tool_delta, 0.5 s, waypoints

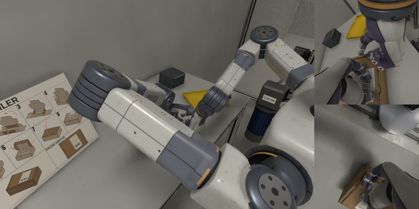R 155 579 729, -55 44 71, 26 90 -35, 13, tips 15 32 125, 24 61 125, 6 59 125, -10 40 66, -22 39 59. L 89 596 681, -4 100 -8, -42 -9 -91, 26, tips 15 -25 125, 23 -65 124, 6 -66 124, -10 -40 66, -22 -39 60. Base. Camera 675, 4 57 82, 100 -7 0

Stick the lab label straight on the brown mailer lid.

R501507508501501500514t500499500i500500500m500529504r500500500l500500500 L495480510497501501511t500500500i502488502m501489503r500500500l500500500 B500500500
